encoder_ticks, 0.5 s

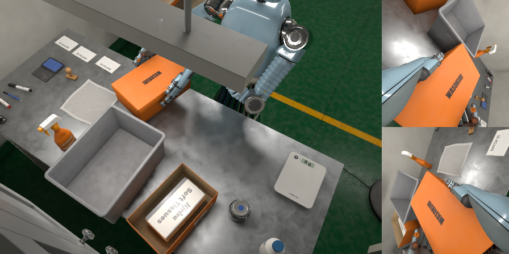R joints -23 35 47 137 77 -79 102, 346 -343 213, 52 85 -12, 53 -42 -73, 54, tips 57 140 61, 29 205 87, 4 217 93, -20 206 87, -45 176 75. L joints 42 -1 -54 119 10 -90 152, 372 -262 212, 2 -99 -12, -68 -10 73, 55, tips 57 -140 61, 29 -204 87, 5 -218 92, -20 -207 87, -45 -176 76. Torso joints 450. Camera 1036 287 1188, -44 -27 -86, -53 85 1
1786,2441,2582,3612,2922,1149,3212,54,57,140,61,29,205,87,4,217,93,-20,206,87,-45,176,75,2524,2034,1432,3405,2162,1027,3779,55,57,-140,61,29,-204,87,5,-218,92,-20,-207,87,-45,-176,76,450

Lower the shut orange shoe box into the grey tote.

1844,2607,2712,3620,3072,1080,3380,54,57,141,61,29,204,87,4,216,94,-19,204,91,-45,175,78,2748,2046,1512,3431,2334,928,3905,54,57,-140,61,30,-205,86,5,-217,93,-20,-202,93,-45,-174,80,449
